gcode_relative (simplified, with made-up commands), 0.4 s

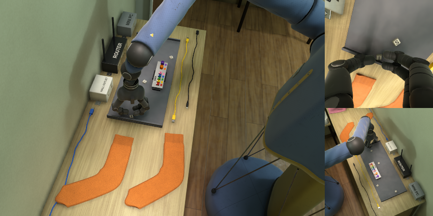R 715 231 36, 0 0 -100, -79 -61 0, 16, tips 0 -20 158, 15 19 160, -15 18 160. Camera 314 925 1098, 22 -58 -79, -89 -44 8

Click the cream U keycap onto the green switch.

G91 G1 X-1.8 Y-1.5 Z-14.8 A0.0 B0.0 C0.0 S7.4
M100 (thumb) 0.0 4.8 1.3
M100 (index) 0.0 -4.6 0.1
M100 (middle) 0.0 -3.6 1.1
